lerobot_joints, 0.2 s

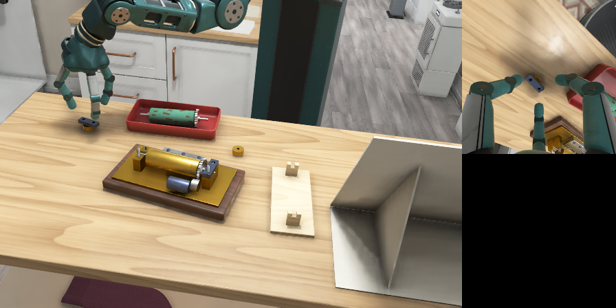R joints 32 29 76 -23 -71 -141, 508 -309 59, 6 0 -100, -36 93 -2, 64, tips 0 -40 152, 35 20 153, -35 20 153. Torso joints 732. Base. Camera 1190 301 576, -75 -29 -59, -40 92 6
{"j1.pos": 32.0, "j2.pos": 29.4, "j3.pos": 76.4, "j4.pos": -22.7, "j5.pos": -71.1, "j6.pos": -141.0, "grip.pos": 43, "thumb_x.pos": 0.0, "thumb_y.pos": -40.3, "thumb_z.pos": 152.2, "index_x.pos": 34.7, "index_y.pos": 20.0, "index_z.pos": 152.5, "middle_x.pos": -34.8, "middle_y.pos": 20.1, "middle_z.pos": 152.5, "t1.pos": 732.0, "forward.pos": 0.0, "left.pos": 0.0, "turn_left.pos": 0.0}

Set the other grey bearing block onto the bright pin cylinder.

{"j1.pos": 31.5, "j2.pos": 29.3, "j3.pos": 76.7, "j4.pos": -27.2, "j5.pos": -74.0, "j6.pos": -125.4, "grip.pos": 43, "thumb_x.pos": 0.0, "thumb_y.pos": -40.5, "thumb_z.pos": 152.4, "index_x.pos": 34.9, "index_y.pos": 19.7, "index_z.pos": 152.8, "middle_x.pos": -35.0, "middle_y.pos": 19.8, "middle_z.pos": 152.8, "t1.pos": 732.0, "forward.pos": 0.1, "left.pos": 0.0, "turn_left.pos": 0.0}
